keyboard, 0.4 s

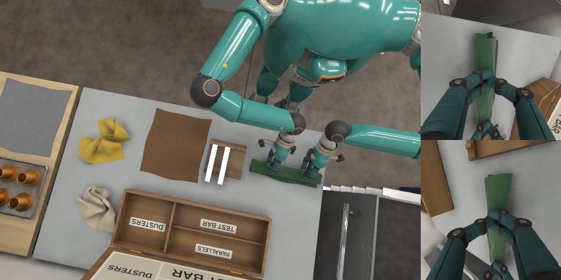R 239 910 48, -11 84 -53, 17 54 82, 0, tips 0 -2 142, 12 2 145, -12 3 146. L 372 909 22, -11 84 -54, -18 -55 -82, 0, tips 0 2 142, 12 -4 146, -12 -4 146. Base. Camera 1804, 0 99 17, 100 0 0

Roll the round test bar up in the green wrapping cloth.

R> f3 w1 thumb 0 -1 -1 index 0 1 1 middle 0 2 0 L> f3 w1 index 0 -1 0
